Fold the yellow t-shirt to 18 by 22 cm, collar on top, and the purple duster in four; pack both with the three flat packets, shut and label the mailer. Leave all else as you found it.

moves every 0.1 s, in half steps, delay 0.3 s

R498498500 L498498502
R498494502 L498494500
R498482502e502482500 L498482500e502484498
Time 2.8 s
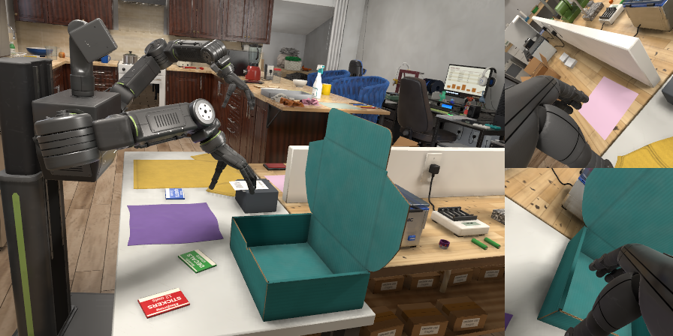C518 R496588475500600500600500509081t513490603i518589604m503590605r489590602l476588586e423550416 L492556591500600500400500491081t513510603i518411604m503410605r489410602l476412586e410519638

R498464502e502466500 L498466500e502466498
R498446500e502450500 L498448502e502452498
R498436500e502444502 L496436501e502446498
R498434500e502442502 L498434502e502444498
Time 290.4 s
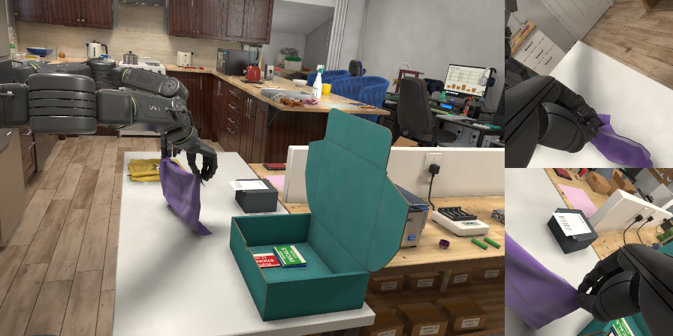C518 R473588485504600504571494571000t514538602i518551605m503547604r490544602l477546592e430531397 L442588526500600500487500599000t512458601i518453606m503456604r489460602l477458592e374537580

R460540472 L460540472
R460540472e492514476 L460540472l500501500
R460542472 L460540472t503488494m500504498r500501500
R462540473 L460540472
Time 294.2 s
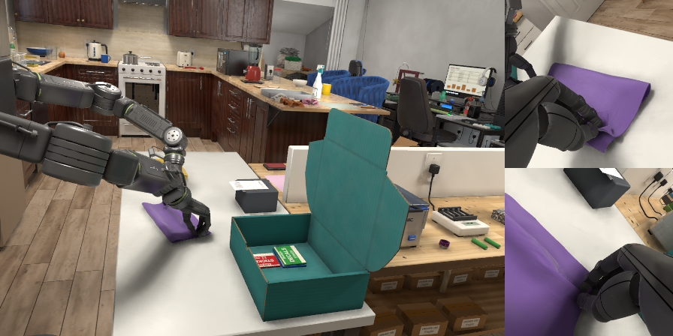C518 R473627485502600502580497560000t513539602i518551605m503548605r490544602l477546592e432552404 L444626529500600500488500599000t512458602i519454606m503457604r489461602l477459592e378557575

R498498500 L500498500
R498492500 L500490500
R500482500 L500482500
R504474503 L504472503
R507468505e504478509 L507468505
R510474510 L512474510e509486494
R516482513 L518484514
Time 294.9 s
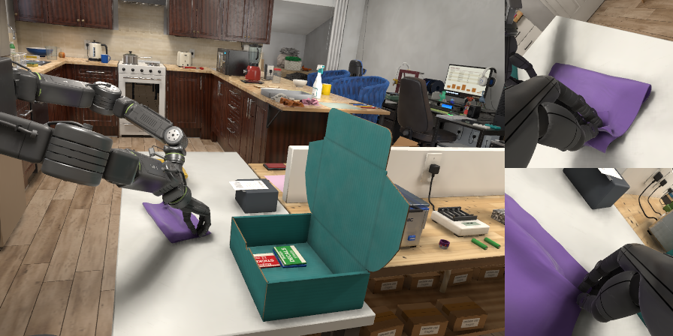C518 R473625485502600502580497560000t513539602i518551605m503548604r490544602l477546592e432551404 L445624529500600500487500599000t512458602i519454606m503457604r489461602l477459592e378556575

R521492516 L523492519
R523498519 L527500521
R516506513 L519506516
R505514505 L507514505
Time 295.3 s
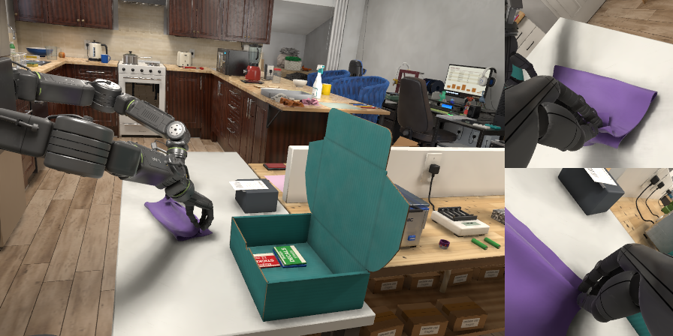C518 R475622486502600502580497560000t513539602i518551605m503548604r490544602l477546592e433548405 L447620531500600500487500599000t512458602i519454606m503457604r489461602l477459592e379554574

R491520494 L493520497
R482524488 L484522489
R479520484 L478520488
R477514483 L476514487
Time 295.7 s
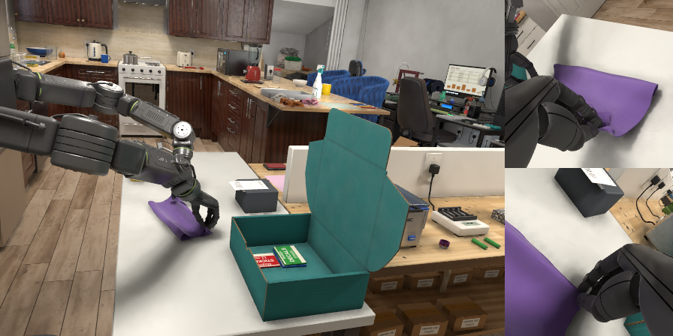C518 R478623489502600502580497560000t513539602i518551605m503548604r490544602l477546592e433549409 L450622533499600500487500599000t512458602i519454606m503457604r489461602l477459592e381555572

R481510484 L479508490
R484506487 L483504493
R489502492
L493500497
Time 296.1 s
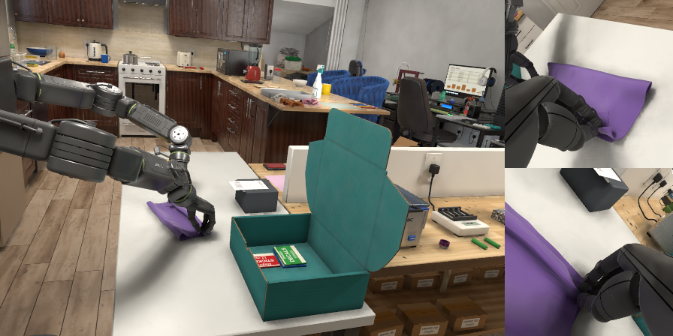C518 R475626486503600503580496560000t513539602i518551605m503548604r490544602l477546592e432552406 L447625532500600500487500599000t512458602i519454606m503457604r489461602l477459592e379557574

hold
hold
hold
R502498502 L504498503
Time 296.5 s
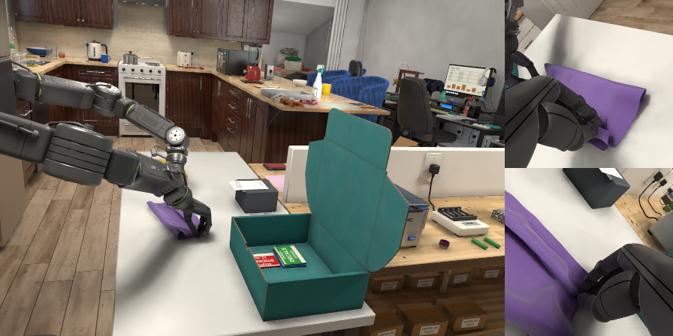C518 R474627485502600503580497560000t513539602i518551605m503548604r490544602l477546592e432552404 L446626531500600500488500599000t512458602i519454606m503457604r489461602l477459592e379557574

R507498505 L507496505
R510498510 L509496508
R512496510 L511496508
R512496510 L510496510
R512496510 L511496508
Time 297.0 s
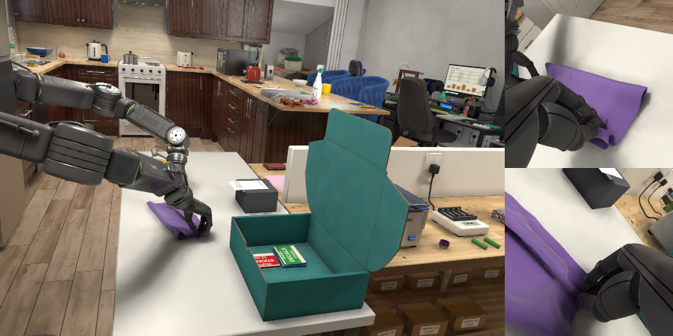C518 R475627486502600502580497560000t513539602i518551605m503548604r490544602l477546592e432552406 L447625531500600500487500599000t512458602i519454606m503457604r489461602l477459592e379557574

L507496505
hold
hold
hold
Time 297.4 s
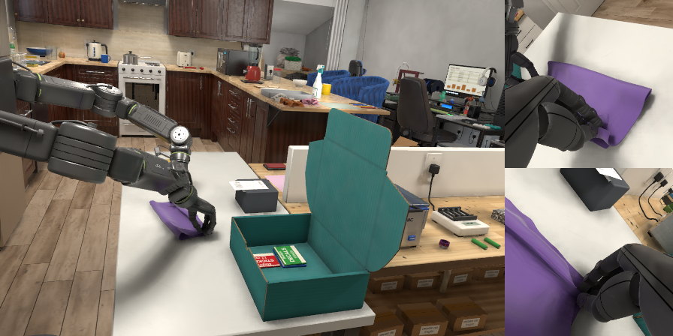C518 R477626488502600502580497560000t513539602i518551605m503548604r490544602l477546592e433552407 L449625533500600500487500599000t512458602i519454606m503457604r489461602l477459592e380558573

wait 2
Rt501507496i499491497m501498499r500502500l500501500 Lt502494497i498509496m500501499r500497500l500497500
Rt500497500i500496499m501501500r500504500l500504500 Lt501505501i498501498m500496500r500493500l499494500
Rt499490502i500499500m500503501r500506500l500506500 Lt501513503i498496500m500493501r500492500l500490500
Rt499490502i500501500m500503501r500505500 Lt501515503i499496500r500493500
Rt499491503 Lt502515503i499497500m500495501r500494500l500494500
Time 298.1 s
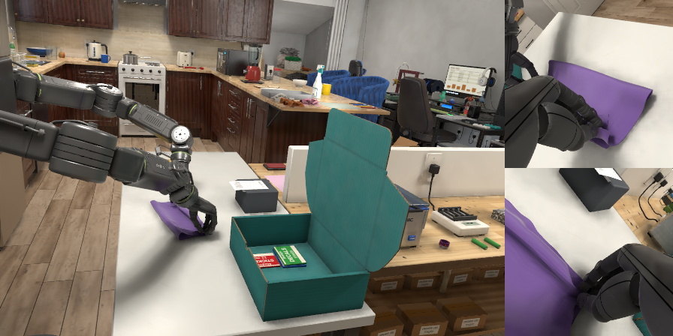C518 R477626488502600502580497560000t513538602i517551605m503548604r490545602l477547592e433552408 L449625533500600500488500599000t512458602i519454606m503456604r489460602l477458592e380558572

Rt500496501 Ll500497500
Lt500502500m500499500r500497500
Rt500498500i500502500m500503500r500503500l500503500 Lt500501500i500498500m500497500r500496500l501497500
Ri500503500 Ll501497500
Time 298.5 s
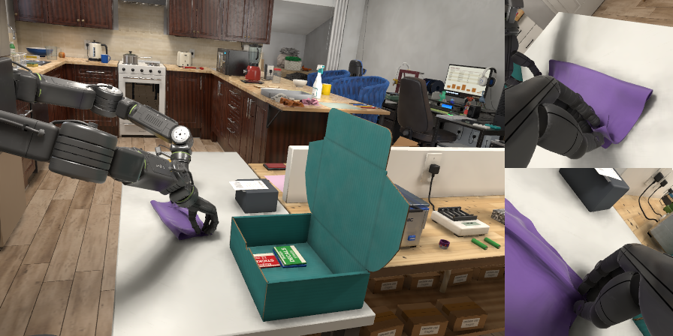C518 R477626488502600502580497560010t512528605i517551605m503551605r489551602l477552592e433552408 L449625533500600500487500599011t513473605i517449605m503450605r489451602l476448592e380558572

Rt500498500
hold
Rt500497500i500502500m500502500r500502500l500503500 Lt500502500i500498500m500498500r500498500l500498500
Rt500497500i500503500m500503500r500503500l500503500 L498498500t500503500i500496500m500497500r500497500l500497500
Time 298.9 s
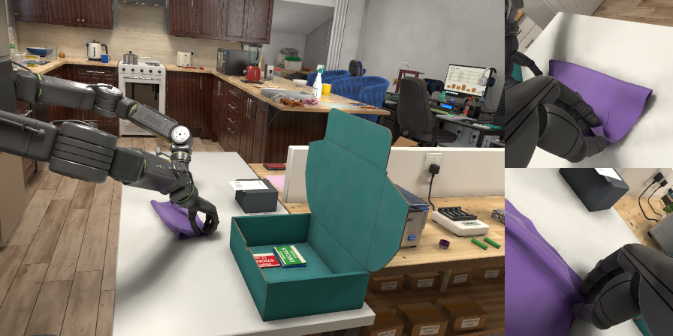C518 R477626488502600502580497560014t512526605i517552605m503553605r489553602l477555592e433552408 L449625533500600500487500599015t513475605i517447605m503447605r489447602l477446592e380558572

R498496500i500502500 L498496500t500502500i500498500m500498500r500498500
R498494500t500496500i500503500m500504500r500504500l500503500 L498494500t500504500i500496500m500496500r500496500l500496500
R498490500t500497500 L498490500t500502500i500498500m500498500r500498500l500498500
R498486500t500497500i500503500m500503500r500503500l500503500e502486502 L498486500t500504500i500497500m500497500r500496500l500497500
R498482498 L498480500t500502500r500498500e506486499
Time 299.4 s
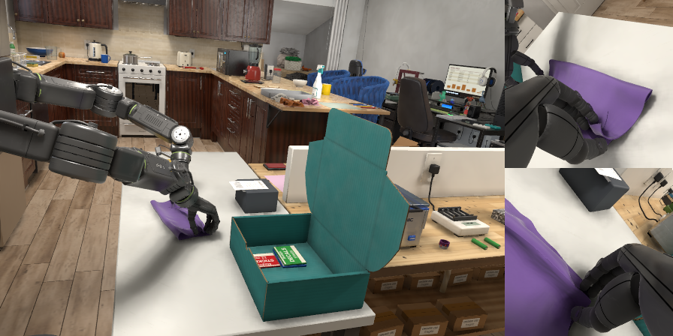C518 R477626488502600502580497560020t512523605i517556605m503556605r489556602l477558592e433552408 L449625533500600500487500599020t513477605i517444605m503444605r489444602l477442592e380558572

R498484500
Li500499500
hold
hold
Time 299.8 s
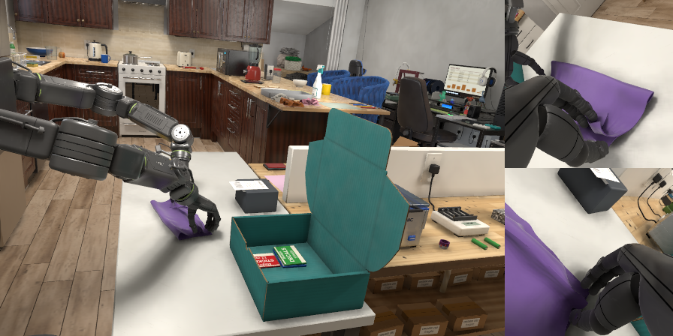C518 R477624488502600502580497560027t512520605i517559605m503559605r489560602l477561592e433550408 L449623533500600500487500599027t513480605i517441605m503441605r489440602l477439592e380556573

hold
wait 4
R498484498t501498500i500501500m500501500r500502500l500502500 L496484501t500501500m500499500l500499500
R499470496t501497500i500502500m500502500l500503500 L495468505i500499500r500499500
R500452492t500496500i500504500m500504500r500504500l500504500 L494454511
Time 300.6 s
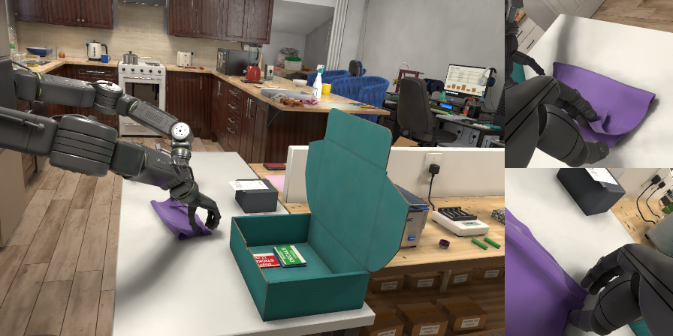C518 R477623488502600502580497560027t512519605i517559605m503560605r489560602l477561592e433549408 L449622533500600500487500599027t512481605i517440606m503441605r489440602l477439592e380555573

R500444490498496500500t500498500i500502500m500502500r500502500l500502500 L493448517500496500500t500501500
R500446488498490500500t500497500i500504500m500504500r500503500l500503500 L490452519500490500500
R500454488498482500500i500502500m500502500 L490458519500482500500
R499462486498476502500t500496500i500504500m500504500r500504500l500504500 L490468519500476500500
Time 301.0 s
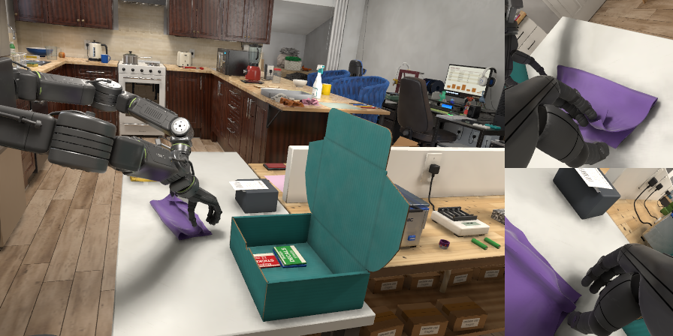C518 R477617487502600502579497561034t513516605i518563605m503563605r489563602l477565592e433546406 L448616535500600500487500599029t512481605i517440606m503440605r489439602l477438592e379552575

R499464484500474502500i500502500m500502500r500502500l500502500 L490472519500474500500
R497468481500472502500t500496500i500504500m500503500r500504500l500503500 L488478518500472500500
R497472481500472502500t500498500i500502500r500502500 L488482518500472500500e474480521
R496480479498472502500t500496500i500503500m500503500r500504500l500504500 L489484516500472500500
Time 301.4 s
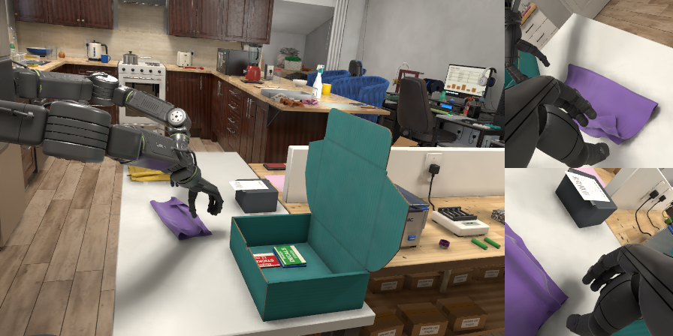C518 R477611485502600501572498569040t512513605i518566605m503566605r489566602l477568592e432541403 L447610538500600500476500597030t512482605i517439606m503440605r489439602l477438592e375549579

R495484481498474502500t500498500r500502500l500502500 L489488516500474500500
R495490483498478502500t500497500i500502500m500503500r500502500l500502500 L490492512500480500500
R494494487500484502500r500501500 L490496508500486500500
R496496491i500501500m500501500
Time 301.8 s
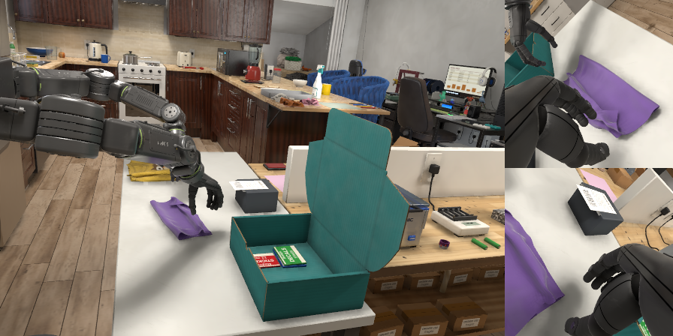C518 R477607482501600501560499580047t512510605i518569605m503569605r489570602l477572592e431539399 L446608541500600500461500592030t512482605i517439606m503440605r489439602l477438592e370546583

L496498501500496500500
hold
hold
hold
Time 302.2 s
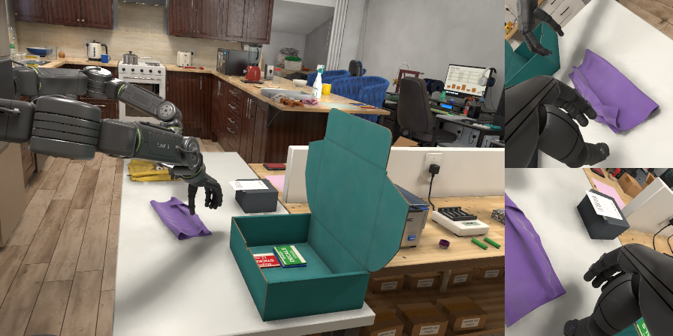C518 R477606480500600500554500584050t512508605i518570605m503571605r489571602l476573592e431539397 L445607542500600500455500589030t512482605i517439606m503440605r489439602l477438592e368545585

R494500501500502500500t500501500 L494498497500492500500
R487500502500504500500i500499500r500499500l500498500e502490509 L491498494500484498500
R479500504500508500500t501506500i500496500m500498500e502488509 L485500491500474498500
R472500507500510500500t500502500i500498500r500498500 L480500488500464498500
R470500507500512500500t500504500i500498500l500499500 L478500486500458500500
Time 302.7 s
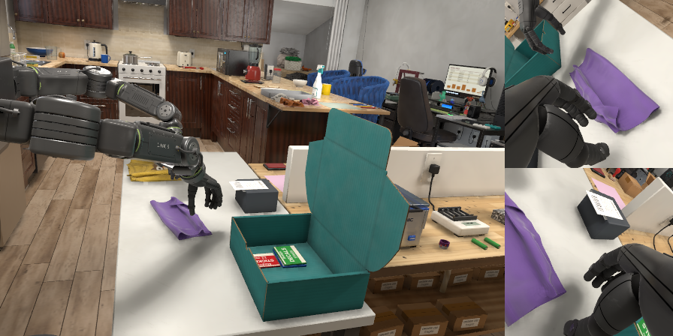C518 R477606480500600500555500584050t512508605i518570605m503571605r489571602l476573592e431539397 L445607542500600500453500588030t512482605i517439606m503440605r489439602l477438592e367545585

R470500507500512498500t500510499i500494500m500496500r500498500l500498500 L477500483498456500500e482464509
R470502507500512498500t500502500i500499500m500499500 L479502482498456500500e489460504
R472504507500512500500t500507499i500495500m500497500r500498500l500498500 L479502480498456500500e494460501
R472504507500514500500t500496500i500502500m500499500r500498500 L481502480498456500500e498464498
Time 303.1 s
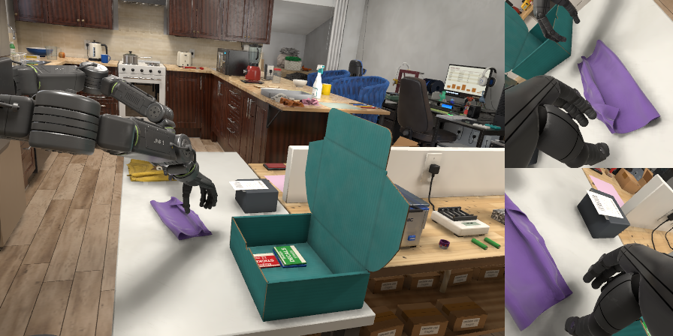C518 R472606482500600500560500580041t513514605i518566605m503568605r489569602l477570592e431537397 L441608540500600501434500575030t512482605i517439606m503440605r489439602l477438592e363541587

R474506507500514500500t500497500i500500501m500498500r500498500l500498500 L481504480498456500500t500499500i500501500e500482498
R477506506500514500500i500501500r500498500 L483506481500456500500
R477508506500512500500t500499500i500499500m500498500r500498500 L485506481500456498500
R479508504500512500500t500505500i500497500m500499500 L488506479500454498500
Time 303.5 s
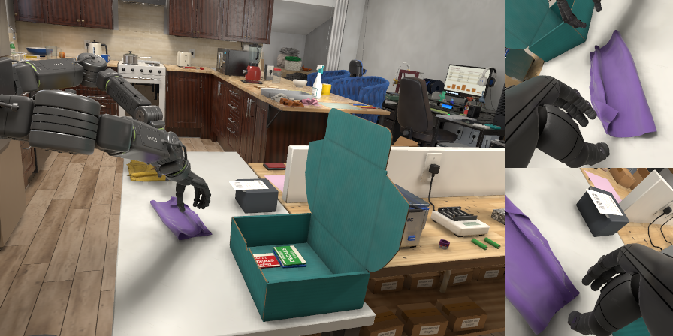C518 R468607483500600500566500575038t513515604i518565605m503566605r489567602l476568592e431537398 L438609537500600500417500556030t512482605i517440606m503440605r489439602l477438592e362535588

R481508505500512498500t500502500i500498500m500498500r500498500l500499500 L490506480498454498500m500501500r500501500
R483510503502512498500t500506500i500497500l500498500 L492506480498454498500
R483512503502512498500t500501500i500499500m500498500r500498500l500499500 L493508480498454498500
R485512503502512500500t500503500i500497500r500498500l500498500 L493510480500454498500
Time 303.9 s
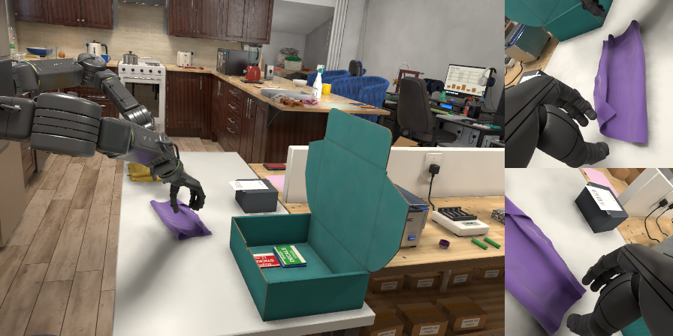C518 R465609484500600500571500570034t513517604i518563606m503564605r489565602l476566592e431539398 L436610534500600500406500534028t512481605i517440606m503440605r489439602l477438592e362537588

R487512504500514500500t500499500i500499500m500498500r500498500 L496510479500454498500l500501500
R487514502500514500500t500503500i500497500m500499500r500498500l501498500 L498510479500456498500e534518482
R489516502500514500500t500500501i500499500m500498500r500498500e505512507 L497512481498456498500e535518478
R492516500500512498500t500504500i500497500m500499500l500498500e504510511 L499514482498456498500
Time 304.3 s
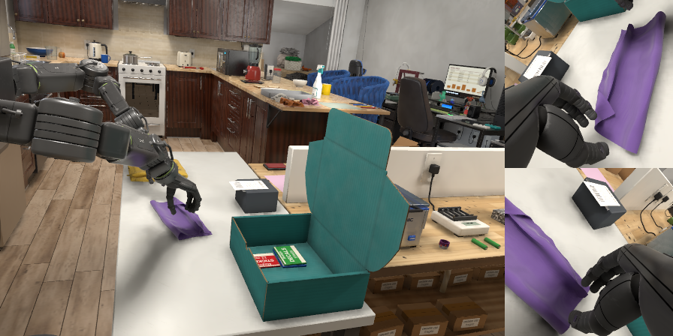C518 R463611485501600501576499565030t513519604i518560605m503562605r489562602l476564592e431541399 L435612531501600500400501509028t512481605i517440606m503441605r489440602l477438592e364541587

R494518501500512498500t500499500i500500499m500498500r500498500 L499516482500456498500
R496522499500510500500i500501500r500499500l500498500 L500520480500456500500
R496528499500508500500t500499500i500501500 L502524478500458500500
R498540500 L504538478500462500500e544528463
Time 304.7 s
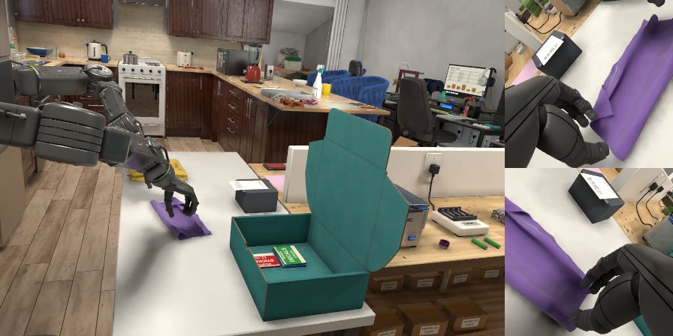C518 R461614485501600501581498559026t513521605i517558605m503560605r489560602l477562592e432543400 L436614528502600500401502483028t512481605i517440606m503441605r489440602l477439592e370545583

R498548500 L504548480500468500500e544524459
R498552500 L502552488e535514468
R498548500 L499548494e522512478
R496538497 L498538498500496500500e513512486
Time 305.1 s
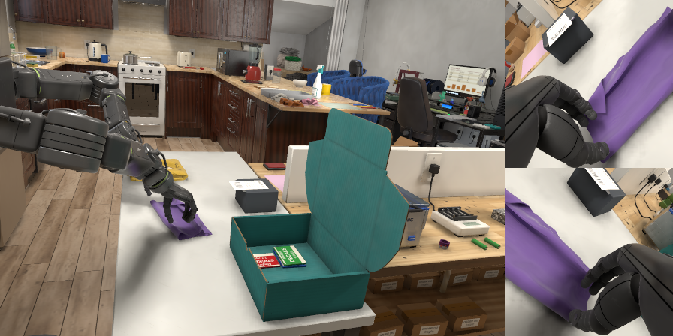C518 R461620485501600501583499556027t513520605i518559605m503559605r489560602l477561592e432547402 L436620525502600500408502462028t512481605i517440606m503441605r489440602l477439592e377549577

R496528499 L498528500
hold
R498508500 L498508500
hold
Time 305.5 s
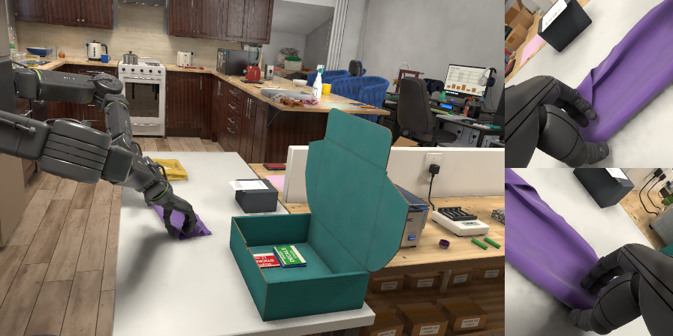C518 R461626485501600501583499556027t513520605i518559605m503559605r489560602l477561592e432550403 L437626524501600500409501458028t512481605i517440606m503441605r489440602l477439592e380551575

hold
Rt500501500i500498500m500498500r500498500l500498500 L496502499t500498500i500502500m500502500r500502500l500502500
R496502497t500505499m500499500r500494500l500494500 L496502497500500500500t501495499i500503499m500501500r500506500l500506500
R494502497t501512497i500495499m500498500 L494502497t500498500i500503500m500502500r500502500l500502500
R493502495t501514496i500494498m500497499 L493502497t500496500m500501500r500505500l500505500
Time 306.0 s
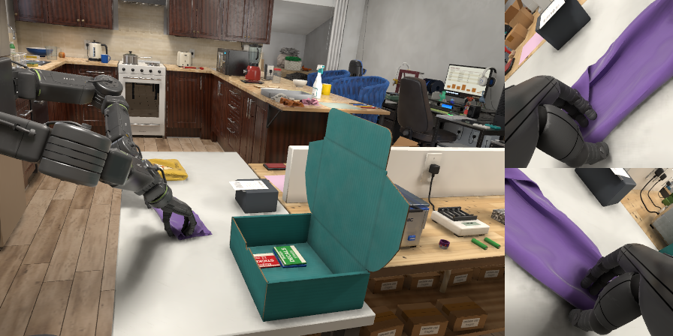C518 R461627485502600501583498556027t513520605i518559605m503559605r489560602l477561592e432552403 L437628524502600500409502458028t512481605i517440605m503441605r489440602l477439592e380552574

Rt502517495i500491498m500495499r500498500 Lt501491498i500505499m500502500
R493502497t501513495i500492498l500498500 L493502497t501483495i500510498m500505499r500504500l500504500
R494500497i500494499m500496500r500498500 L493502497t502481494i500511497m500506499r500503500l500503500
R494500497t500506498i500495499m500497500r500497500l500497500 L493502497t501486495i500509498
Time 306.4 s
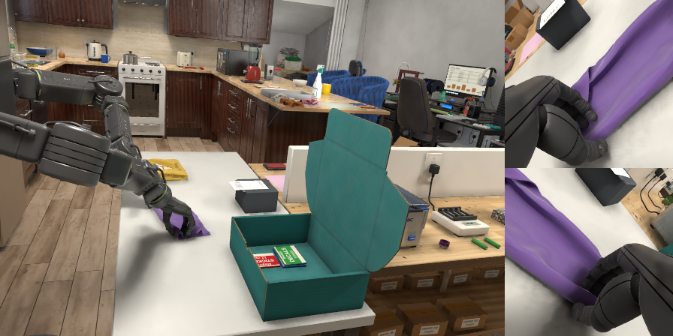C518 R461628485502600501583498556011t514531602i517554604m503556604r489554602l477556592e432552403 L436628524502600501409502458022t513477604i517443605m503443605r489445602l477444592e380552574

R494500497t500506498i500494498m500497499 L492500499t501491497i500506498m500505499r500503500l500503500
R493500497t500507498m500497499r500497500l500498500 L492500499i500506498r500503500l500503500
R493502495i499493498m500496499l500498500 L492500499t500492497i499507498m500504499r500503500l500503500
Rt500507497r500498500 L493500497i499508498r500503500
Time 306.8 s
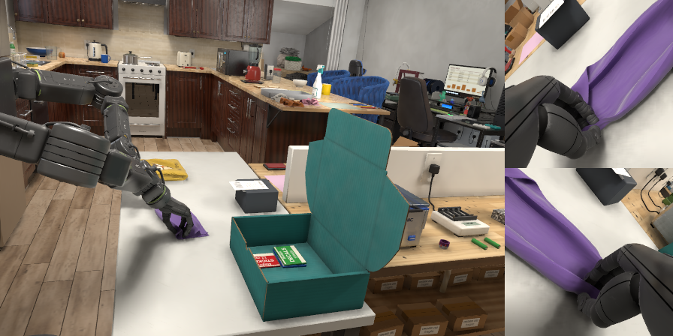C518 R460628484502600501583498556001t514538600i518550604m503553604r489551602l477553592e432552402 L435628524502600500409502458001t514463600i518451604m503448604r489449602l477447592e380552574

R495500495l500498500 Lm501504499l500502500
R494502497t501508497i500492498r500499500 L494502497t501491496i500509497r500502500
R494502497 L494502497t501490496m500504499l500502500
R494502497m500496499r500499500l500499500 L494502497i500509497
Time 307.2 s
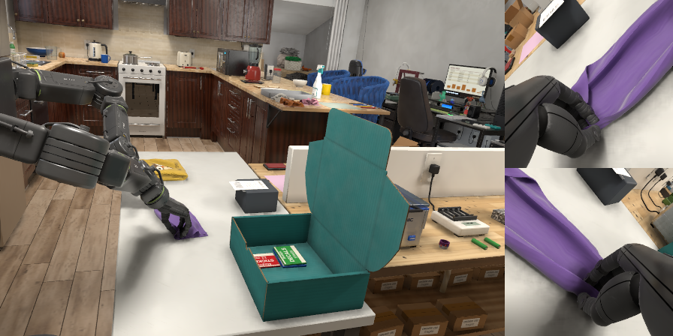C518 R459628484502600501583498556000t514538600i517550604m503551604r489549602l477551592e432552401 L434628523502600500409502458000t514462601i517451604m503450604r489452602l477450592e380552574

R494502497t501509496i500491497r500499500l500499500 L494502499m500504499r500501500
Rt501510496r500498500l500498500 L496502499i499510497l500501500
Rm501496499 Lt501489496r500501500
Ri499491497 Lt501489495r500501500
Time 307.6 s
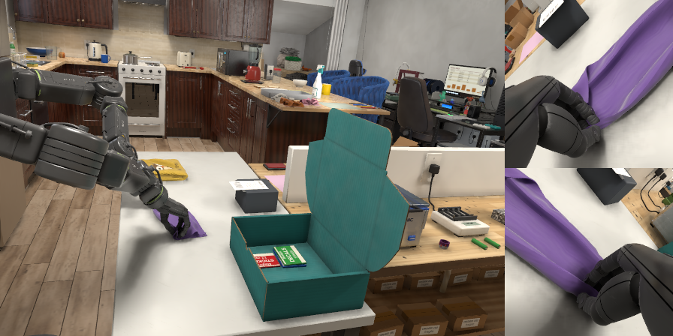C518 R459628483502600501583498556000t514538601i518550604m503551604r490548602l477550592e431552401 L434628523502600500409502458000t514463601i518451605m503451604r489454602l477452592e380552574

Lt501488495i500511496m500504499r500502500l500501500
Rm500495499
hold
Ri499490497 Lm500505498l500501500
Rt500511495r500499500
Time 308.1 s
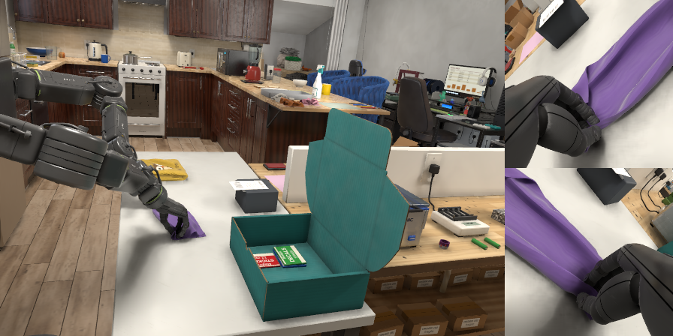C518 R458628483502600501583498556000t514538601i517549605m503550605r490546602l476548592e431552401 L433628523502600500409502458000t515463602i518451605m503452604r489456602l477454592e380552574

R498500498l500499500 L498500500
R500496500i500490496m500495498 L500494500
R500486500t501512495 L502486500
R502476502 L504474503
R504466503 L504466503t500487495i499512496e502472502
R506462503i499489496r500499500l501499500 L505462505m501503499r500501500e507460497
R507460505 L507460505t500488494l500501500e506450499
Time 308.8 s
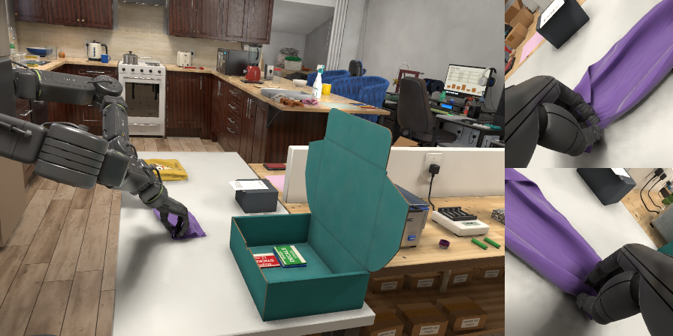C518 R458627483501600501583498556000t514538602i518549605m503548604r490545602l476547592e431552401 L434627523502600500409502458000t515462602i518451605m503453604r489456602l477455592e380552574

R509460506e503472507 L509460506t500487494i499513495m501503499e506458501
R511460508m501497499 L511462508r500501500e502466502
R511462508t501512495 L511462508l500501500
R511464508 L511466508
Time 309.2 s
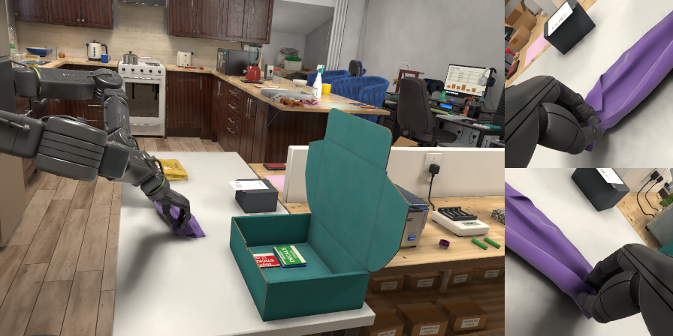C518 R460621484501600501583498556000t514539602i518550605m503547604r490544602l477546592e432548400 L435621524502600500409502458000t515462602i518451606m504454604r489457602l477455592e380546575

R509472506 L509472506
R507480503m500496499r500499500 L505480505
Rt501512494i499488496l500499500
L500494500
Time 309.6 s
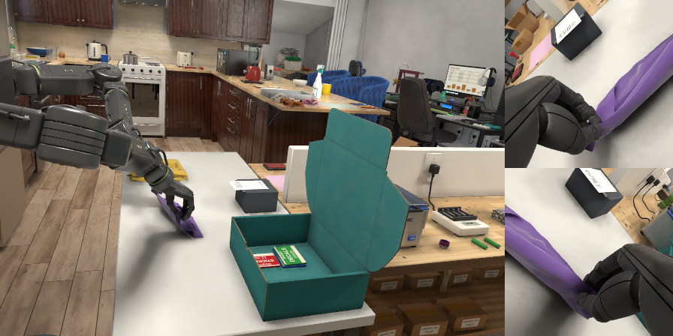C518 R462614485501600501583498556000t514539602i518550605m504548604r490544602l477546592e432543401 L437614525502600500409502458000t515462602i519451606m504454604r489458602l477456592e379541575

Rm500496498
Rt501513494i500487495
hold
R498498500
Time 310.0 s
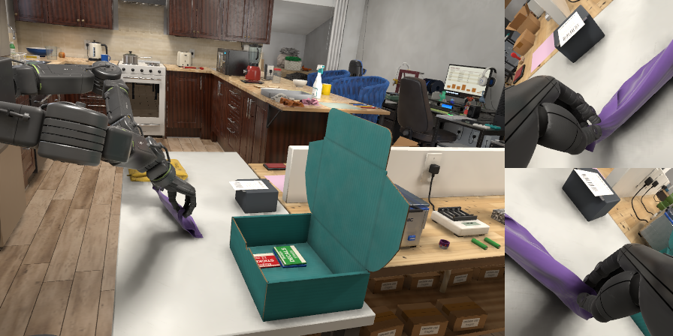C518 R463613486501600501583498556000t514539602i517549605m503547605r490543602l477545592e432543401 L438613525501600500409501458000t515462602i519451606m504454604r489458602l477456592e379540576

R500488502 L500490502
R503474505 L504476503
R509456506 L509456508e496470501
R513438508 L515438509e497442495
R517428509 L516428511e493434497
R518422512 L518420512
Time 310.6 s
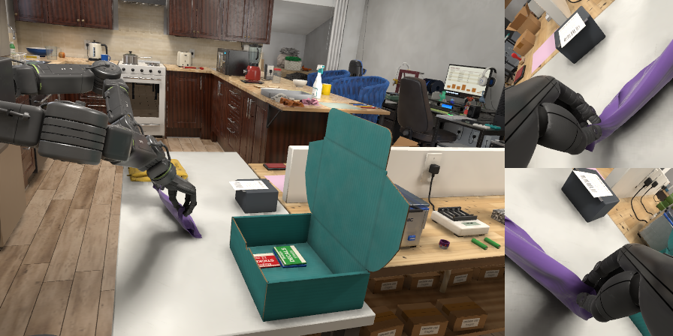C518 R463612486501600501583498556000t514539602i518549606m503547604r490543602l477545592e432542402 L438612526502600500409502458000t515462602i519451606m504454604r489458602l477456592e379539576

R518420512 L518420514
R518420512e498458512 L516420513
R515432509 L514432511
R511448506 L509448508
